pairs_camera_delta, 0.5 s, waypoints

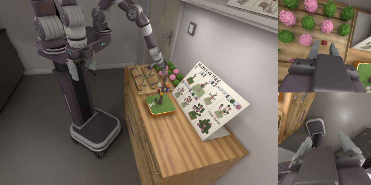R -244 -93 636, -6 76 65, -48 54 -69, 94. L 206 -157 1150, 44 60 67, 26 63 -73, 39. Base. Camera 701, 6 -76 -65

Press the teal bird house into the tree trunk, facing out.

R: position x=+0 y=+0 z=+0 | L: position x=-3 y=+34 z=+26 rotation rx=+0.2 ry=-0.2 rz=+0.4 | base forward=+0 left=+0 turn_left=+0.0
